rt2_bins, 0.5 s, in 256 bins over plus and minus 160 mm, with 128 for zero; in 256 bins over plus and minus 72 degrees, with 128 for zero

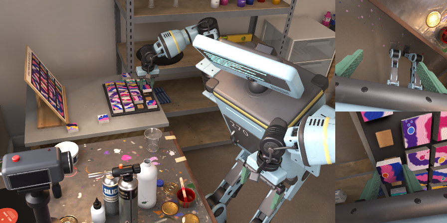R 113 -681 59, -5 -14 -99, 94 -35 0, 45. L 324 218 212, 0 -2 -100, 0 -100 2, 110. Base. Camera 1027 601 1026, -52 -63 -58, -79 61 5

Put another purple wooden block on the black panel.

0 129 127 115 128 128 128 179 128 128 128 128 128 128 0 128 128 128
